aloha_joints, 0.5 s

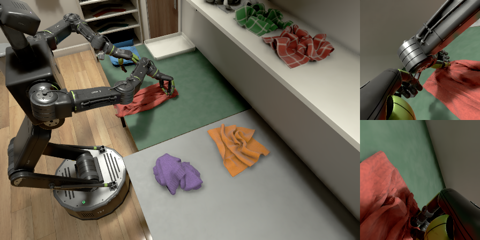R joints 74 -4 -91 52 28 -86 54, 624 -40 831, 0 -53 -85, 100 -3 2, 0, tips 14 33 123, 22 46 124, 3 46 125, -12 47 122, -27 49 110. L joints 80 55 -86 132 37 -64 66, 460 119 948, 23 -10 -97, -90 35 -25, 62, tips 15 -8 125, 21 -85 125, 4 -86 125, -12 -85 122, -28 -88 109. Torso joints 387. Base. Camera 231 -1014 1803, 28 59 -76, 90 -43 0
[1.399, 0.959, -1.505, 2.298, 0.653, -1.110, 1.153, 0.65, 0.015, -0.008, 0.125, 0.021, -0.085, 0.125, 0.004, -0.086, 0.125, -0.012, -0.085, 0.122, -0.028, -0.088, 0.109, 1.289, -0.069, -1.583, 0.903, 0.497, -1.502, 0.946, 0.00, 0.014, 0.033, 0.123, 0.022, 0.046, 0.124, 0.003, 0.046, 0.125, -0.012, 0.047, 0.122, -0.027, 0.049, 0.110, 0.387, 0.000, 0.000, 0.000]

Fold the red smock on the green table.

[1.399, 0.958, -1.505, 2.297, 0.652, -1.111, 1.154, 0.64, 0.015, -0.009, 0.124, 0.021, -0.085, 0.125, 0.004, -0.086, 0.125, -0.012, -0.085, 0.122, -0.028, -0.088, 0.109, 1.293, 0.040, -1.556, 1.032, 0.548, -1.454, 1.008, 0.00, 0.018, 0.056, 0.115, 0.019, 0.034, 0.119, 0.004, 0.040, 0.122, -0.012, 0.047, 0.122, -0.027, 0.050, 0.110, 0.387, 0.000, 0.000, 0.000]
